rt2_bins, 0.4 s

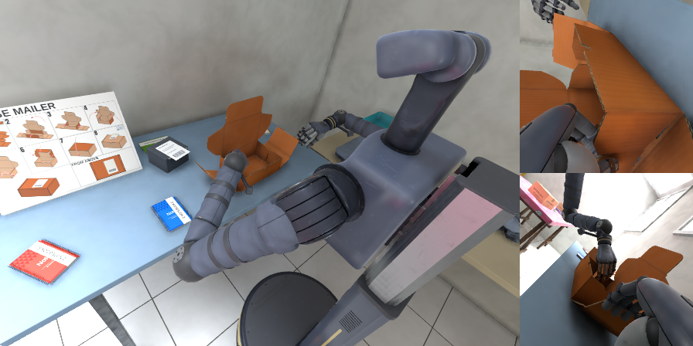R 472 -319 83, 16 56 -82, -4 83 56, 61, tips 15 9 124, 21 85 125, 4 85 125, -13 85 121, -28 87 109. L 530 67 53, 65 11 -75, -17 99 0, 0, tips 15 -40 124, 21 -52 125, 3 -52 124, -12 -52 122, -28 -50 109. Base. Camera -71 521 703, 52 -55 -65, -62 -77 15

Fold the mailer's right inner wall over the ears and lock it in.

0 174 140 128 159 122 122 94 128 128 128 128 128 128 128 128 128 128 128 128 128 128 128 128 128 128 128 128 128 255 128 128 128 128 128 128 128 128 128 128 128 128 128 128 128 128 128 128
